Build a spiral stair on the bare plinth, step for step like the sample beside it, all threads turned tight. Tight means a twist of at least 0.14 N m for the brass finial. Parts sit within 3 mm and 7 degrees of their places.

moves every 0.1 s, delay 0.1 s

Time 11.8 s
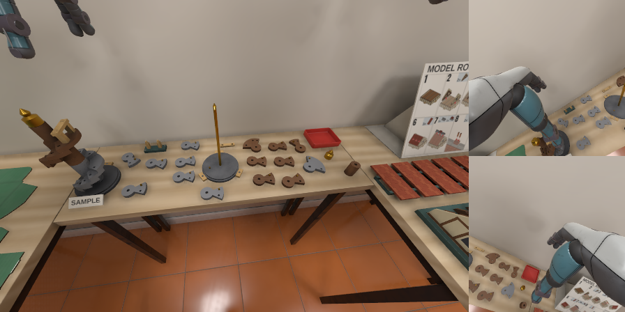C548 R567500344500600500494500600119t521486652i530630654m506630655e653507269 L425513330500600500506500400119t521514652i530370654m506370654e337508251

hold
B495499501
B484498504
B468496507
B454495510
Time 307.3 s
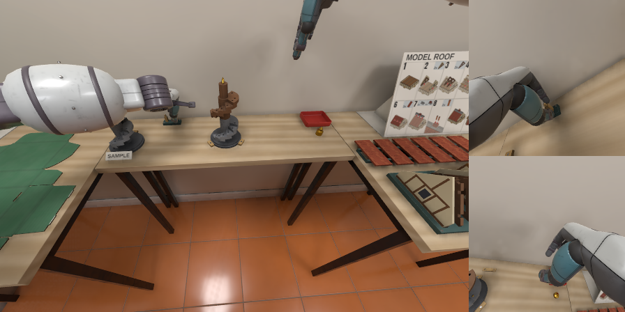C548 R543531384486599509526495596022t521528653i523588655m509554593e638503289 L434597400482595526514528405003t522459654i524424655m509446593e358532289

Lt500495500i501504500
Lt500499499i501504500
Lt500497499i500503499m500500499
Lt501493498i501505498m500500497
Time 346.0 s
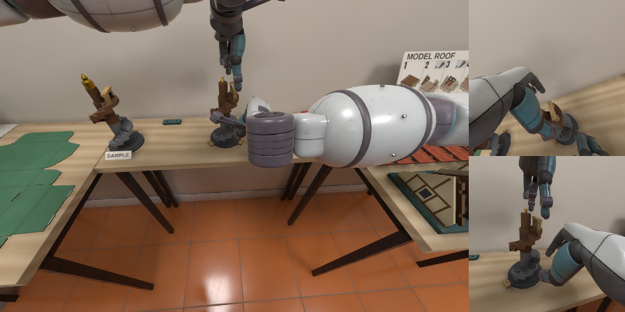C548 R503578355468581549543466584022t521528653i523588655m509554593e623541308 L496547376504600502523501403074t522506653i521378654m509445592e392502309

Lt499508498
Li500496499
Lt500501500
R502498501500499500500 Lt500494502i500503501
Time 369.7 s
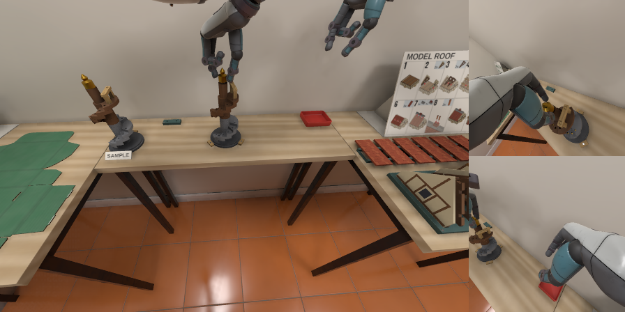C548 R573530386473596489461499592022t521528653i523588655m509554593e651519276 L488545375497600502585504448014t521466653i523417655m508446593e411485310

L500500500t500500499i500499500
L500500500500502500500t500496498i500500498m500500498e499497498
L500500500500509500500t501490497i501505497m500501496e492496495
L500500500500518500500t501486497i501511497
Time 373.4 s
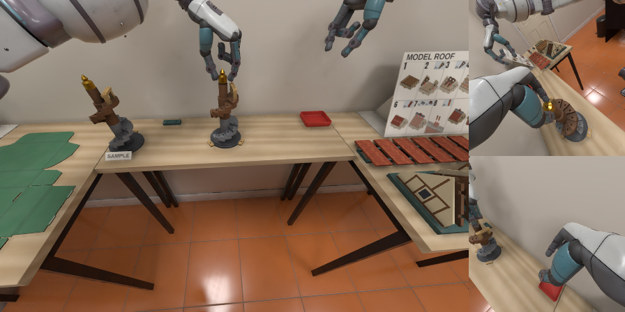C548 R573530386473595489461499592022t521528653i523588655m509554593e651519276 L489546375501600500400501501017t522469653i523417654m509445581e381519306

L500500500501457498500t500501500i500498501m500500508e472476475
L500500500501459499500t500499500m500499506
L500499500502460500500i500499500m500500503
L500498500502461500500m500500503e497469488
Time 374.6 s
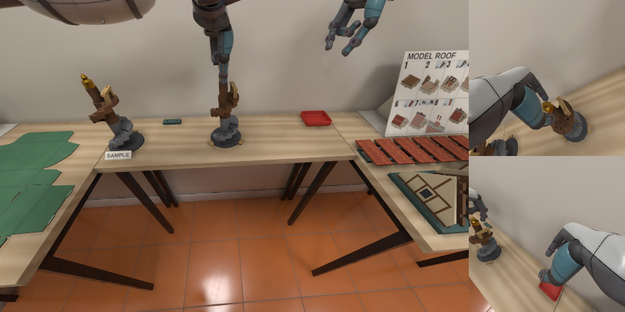C548 R573529386473596489461499592022t521528653i523588655m509554593e651519276 L489545375501600503530502405020t522470653i523413655m509446593e391495306

L500499500500452502500e552479516
L500500500500460502500e546480511
L500500500500470502500e537479505
L500499499499482502500
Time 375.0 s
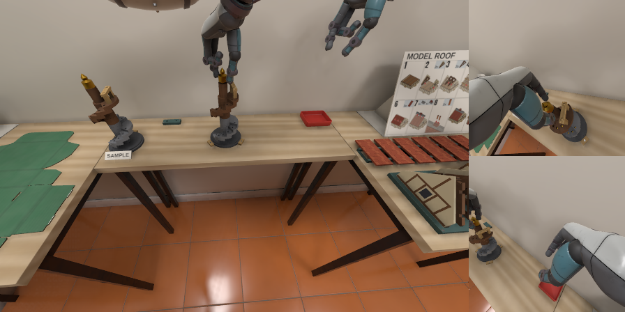C548 R573530386473596489461500592022t521528653i523588655m509554593e651519276 L488545374499600502580502440020t522470653i523413655m509446593e408486310

L500498499
hold
L499500501500500501500
Lt500499500
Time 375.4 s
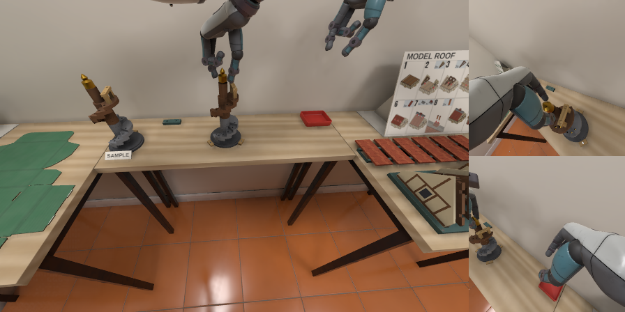C548 R573529386473596489461499592022t521528653i523588655m509554593e651519276 L488545374497600501586503449020t522470653i523413655m509446593e411486310

Lt500495500i500504500
L500499499500501501500t499492500i500507500
Lt500495500i501510500
L500500500500501500500t500496500i500504500
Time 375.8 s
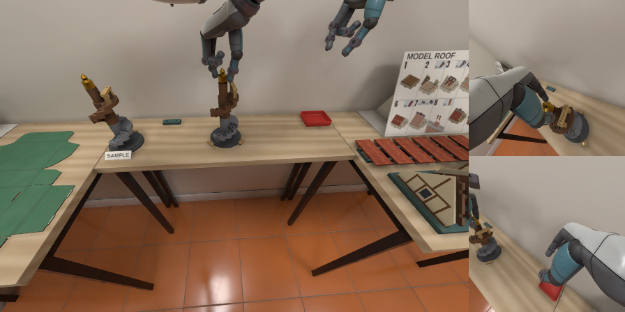C548 R573529386473596489461499592022t521528653i523588655m509554593e651519276 L488545374496600501586504448012t521465653i523418655m509446593e411485310

L500500500500501500500t500501500i500505500
L500500500500502500500t500495499i500504499m500500499
L500500500500507500500t501489497i502509497m500500497
L500501500500515500500t501484495i502514495m500501496
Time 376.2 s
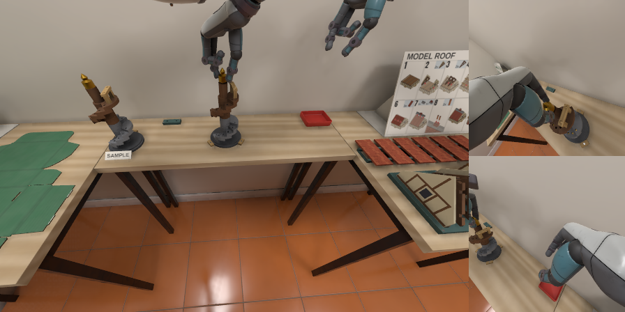C548 R573529386473596489461499592022t521528653i523588655m509554593e651519276 L488544374496600502584504446010t522464653i523422655m509446592e410485310

L500500500500528500500t501485496i502513496m500500496e472501490
L499500501499540499500t501485496i502514496m500500496
L499500501499546499500m500500496e451510482
L500500501500548498500t502485496m500500496
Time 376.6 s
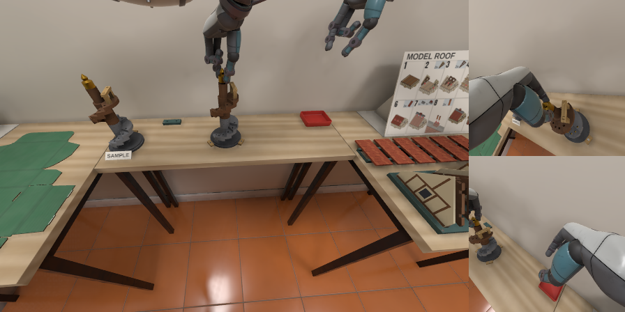C548 R573530386472595489461499592022t521528653i523588655m509554593e651519276 L488545375496600502552503414008t521463653i524423654m509446587e396488305

L500500501500548498500e451521481
L500500501500548498500t503485496m500500496
L500500500500547498500e462527485
L500500500500545498500m500500496
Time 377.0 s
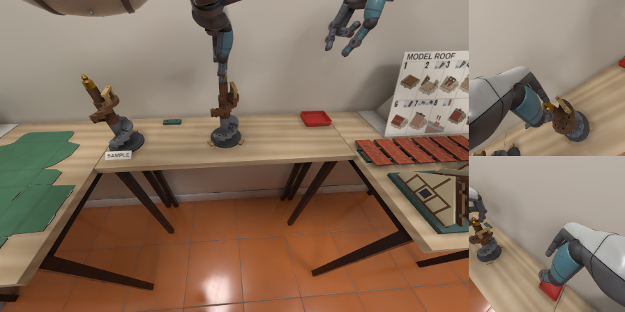C548 R573529386473596489461499592022t521528653i523588655m509554593e651519276 L489545375498600503484503401008t521463653i524423654m509446582e379497299

L501501500499543498500
L501500500499541498500m500499498e486529499
L501500501499540498500
L501500500499539499500
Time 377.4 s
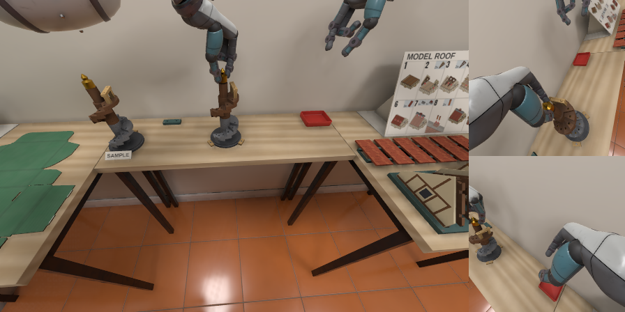C548 R573529386473596489461499592022t521528653i523588655m509554593e652519276 L489545374501600503430503429008t521463653i524423654m509445579e373508298

L501500500499540499500e509526514
L502501500499542499500
L502501500499544500500
L502501499498546500500e535517526
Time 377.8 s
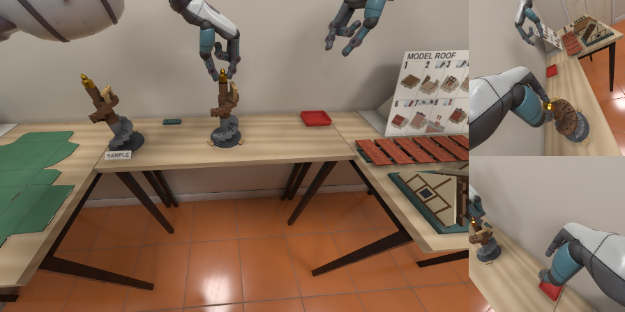C548 R573529386473596489461499592022t521528653i523588655m509554593e651518276 L489544374503600502402503481008t521463653i524423654m509445579e379519305

L502501499498547501500
L502500499499541501500
L502500499499531501500
L501500499499518501500e523498512
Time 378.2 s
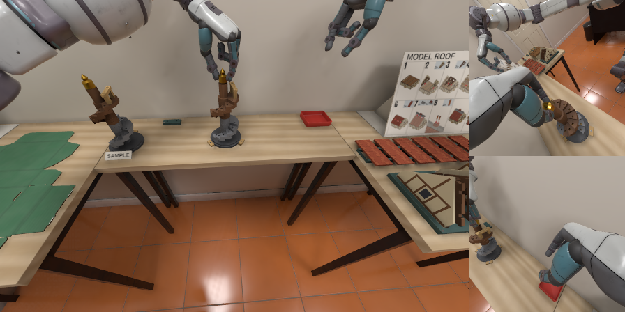C548 R573530386473596489461500592022t521528653i523588655m509554593e651519276 L489545374504600500409504541009t521463653i524423654m509445579e393524314

L501500499499508502500
hold
hold
L500500499500499501500t502486497i502511497m500499500
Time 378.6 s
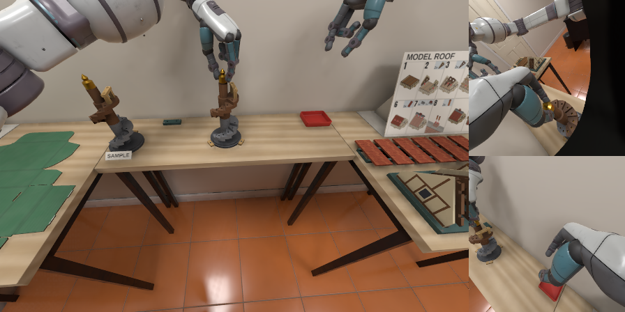C548 R573530386473596489461500592022t521528653i523588655m509554593e651519276 L489545375503600499414503552009t521463653i524424654m509445579e396523315

L499500500500498501500t501494499i501505499
L499500500500497501500t500501500i500501500m500501500
L499500500500496501500i500500499m500501500
L499500500500491501500t500501500i500500499
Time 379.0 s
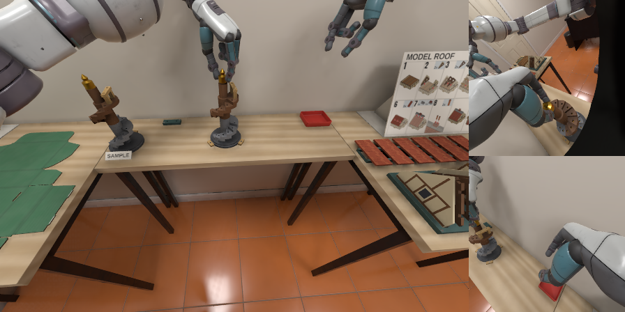C548 R573530386473596489461499592022t521528653i523588655m509554593e651519276 L489545375502600499413502549011t521465653i524422655m509445579e395523315

L499500500500482500500i500499500
L500500500500469499500t500502500i499498500e468496483
L499500500501459499500t501506499i499494500m500500502
L499499500501454499500t501506500i499493500m500500507e459484472
